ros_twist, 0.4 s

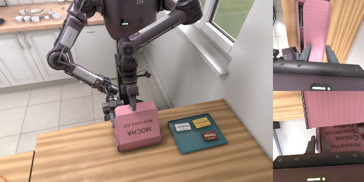R 513 -177 108, 98 -3 -22, 4 100 2, 16. L 493 -84 203, 42 0 -91, 91 0 42, 41. Base. Camera 989 -203 849, -66 18 -73, 24 97 2

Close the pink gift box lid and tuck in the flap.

right_twist: {linear: {x: -0.090, y: -0.064, z: 0.018}, angular: {x: -0.03, y: 0.54, z: 0.19}}
right_gripper: {position: 0.016}
left_twist: {linear: {x: -0.001, y: 0.000, z: 0.001}, angular: {x: 0.00, y: 0.00, z: 0.00}}
left_gripper: {position: 0.041}
cmd_vel: {linear: {x: 0.000, y: 0.000}, angular: {z: 0.000}}
